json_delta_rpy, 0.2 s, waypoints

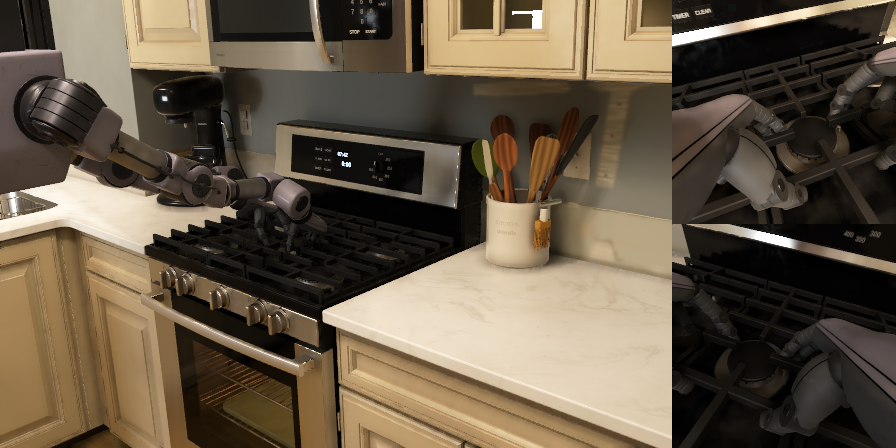R 724 -51 29, 0 43 -90, 100 1 1, 64, tips 15 8 125, 24 88 126, 5 88 125, -12 43 56, -28 40 51. L 721 51 28, 0 -45 -89, -100 -1 0, 64, tips 15 -10 125, 24 -90 127, 5 -88 126, -12 -43 55, -28 -40 51. Base. Camera -554 -1522 651, 67 69 -28, 71 -70 -5

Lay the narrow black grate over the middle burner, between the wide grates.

{"right": {"position": {"x": 2.3, "y": -0.5, "z": -1.0}, "rotation": {"roll": -0.1, "pitch": -0.3, "yaw": -0.1}, "grip": 0.52, "thumb": {"thumb_x": 1.5, "thumb_y": 17.5, "thumb_z": -2.5}, "index": {"index_x": -0.5, "index_y": -10.0, "index_z": -0.5}, "middle": {"middle_x": 0.0, "middle_y": -9.0, "middle_z": -2.0}, "ring": {"ring_x": 0.1, "ring_y": 0.0, "ring_z": -0.1}, "little": {"little_x": 0.2, "little_y": 0.1, "little_z": 0.0}}, "left": {"position": {"x": 2.2, "y": -0.5, "z": -1.0}, "grip": 0.51, "thumb": {"thumb_x": 1.5, "thumb_y": -16.0, "thumb_z": -2.5}, "index": {"index_x": 0.0, "index_y": 5.0, "index_z": 0.0}, "middle": {"middle_x": 0.0, "middle_y": 11.0, "middle_z": -2.5}, "ring": {"ring_x": 0.2, "ring_y": -0.1, "ring_z": 0.0}, "little": {"little_x": 0.4, "little_y": 0.7, "little_z": 0.7}}, "base": {"forward": 0.0, "left": -0.2, "turn_left": 0.0}}
